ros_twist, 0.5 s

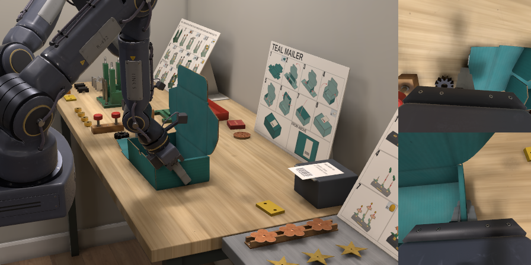R 460 -41 22, 55 4 -84, 7 -100 0, 9. L 437 338 24, 0 -16 -99, 7 -98 16, 0. Base. Camera 5 -1394 640, 33 89 -33, 94 -34 0

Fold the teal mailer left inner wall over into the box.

right_twist: {linear: {x: 0.000, y: 0.001, z: 0.000}, angular: {x: 0.00, y: 0.00, z: 0.00}}
right_gripper: {position: 0.000}
left_twist: {linear: {x: -0.002, y: -0.052, z: 0.050}, angular: {x: -0.89, y: -0.07, z: 0.01}}
left_gripper: {position: 0.000}
cmd_vel: {linear: {x: 0.000, y: 0.000}, angular: {z: 0.000}}
